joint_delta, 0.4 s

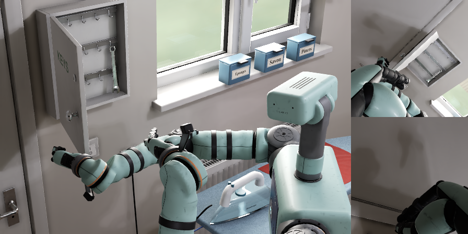R joints 87 21 -67 58 34 -116 63, 668 -159 1344, 25 -93 -28, 92 14 37, 0, tips 13 31 105, 18 42 105, 3 43 106. L joints 66 46 9 118 -108 94 -98, 321 109 1575, -31 -95 -4, -93 30 21, 81, tips 13 10 103, 18 -89 104, 3 -89 105. Torso joints 422. Camera 217 1198 2167, 8 -89 -45, -100 -9 0

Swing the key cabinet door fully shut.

R547479495430494496428501t500505498i500497499m500498498 L494498500504499498500500 T503
